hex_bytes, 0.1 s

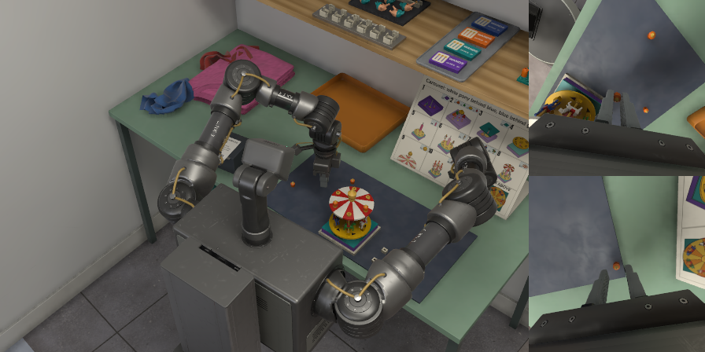R 523 1512 1274, 0 100 0, 68 0 73, 30. L 113 1461 1410, 1 100 0, 27 0 96, 13. Base. Camera 1566, -3 71 70, 100 5 0

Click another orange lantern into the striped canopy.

800800800800800800BA976375C71D810807915FFF800800800
